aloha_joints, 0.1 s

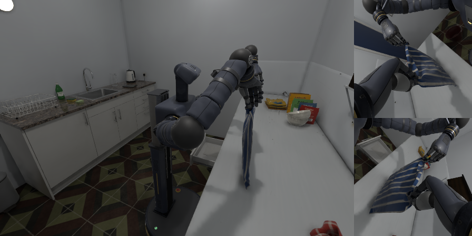R joints 126 44 -73 101 125 -81 -22, 408 -98 1292, 31 0 -95, 4 100 1, 0, tips 13 40 124, 20 45 124, 5 51 126, -12 47 122, -28 49 109. L joints 116 45 -56 99 120 -94 -22, 408 144 1304, 31 0 -95, -4 100 -1, 0, tips 15 -42 124, 22 -53 126, 3 -46 125, -12 -47 122, -28 -49 109. Torso joints 651. Base. Camera 417 -806 1525, -41 82 -41, 90 44 -1
[2.019, 0.792, -0.982, 1.721, 2.100, -1.637, -0.385, 0.00, 0.015, -0.042, 0.124, 0.022, -0.053, 0.126, 0.003, -0.046, 0.125, -0.012, -0.047, 0.122, -0.028, -0.049, 0.109, 2.204, 0.773, -1.276, 1.763, 2.179, -1.421, -0.384, 0.00, 0.013, 0.040, 0.124, 0.020, 0.045, 0.124, 0.005, 0.051, 0.126, -0.012, 0.047, 0.122, -0.028, 0.049, 0.109, 0.651, 0.000, 0.000, 0.000]

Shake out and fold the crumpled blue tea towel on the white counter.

[2.059, 0.756, -0.974, 1.652, 2.107, -1.679, -0.388, 0.00, 0.021, -0.080, 0.102, 0.018, -0.026, 0.113, 0.005, -0.037, 0.119, -0.012, -0.047, 0.122, -0.028, -0.050, 0.109, 2.230, 0.741, -1.258, 1.698, 2.193, -1.466, -0.389, 0.00, 0.018, 0.068, 0.111, 0.019, 0.032, 0.117, 0.005, 0.042, 0.122, -0.012, 0.047, 0.122, -0.028, 0.049, 0.109, 0.651, 0.000, 0.000, 0.000]
